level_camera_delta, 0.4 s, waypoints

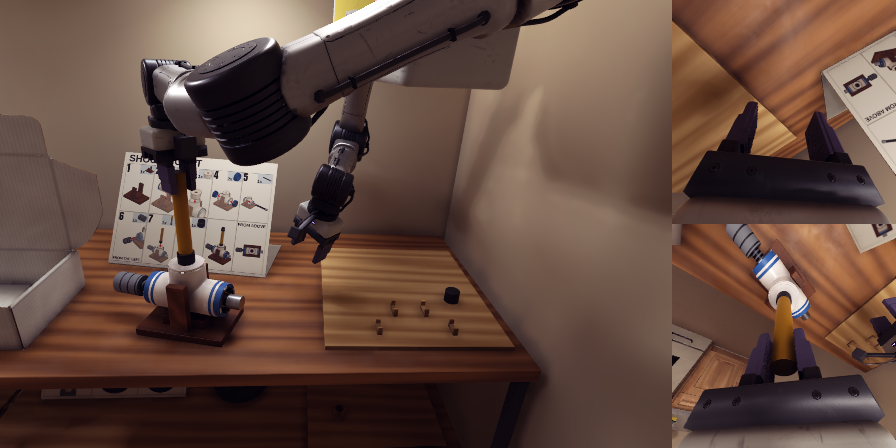R -273 230 686, 0 100 0, 66 0 75, 26. L -39 410 815, -26 94 21, -74 -34 58, 60. Base. Camera 539, 2 39 92, 100 -6 0

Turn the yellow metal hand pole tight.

R501501500500501500512 L500500500501499501500 B500500500
